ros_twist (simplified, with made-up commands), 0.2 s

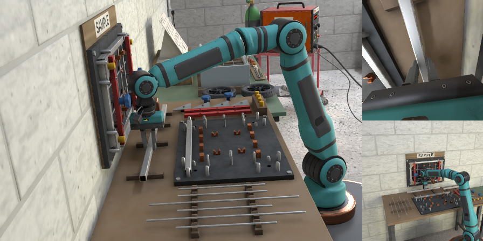R 709 329 55, 0 0 -100, 100 9 0, 20. Camera 380 1728 663, 14 -93 -34, -99 -12 -8

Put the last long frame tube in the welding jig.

twist: {linear: {x: -0.190, y: -0.050, z: 0.105}, angular: {x: 0.00, y: 0.00, z: 0.00}}
gripper: {position: 0.000}
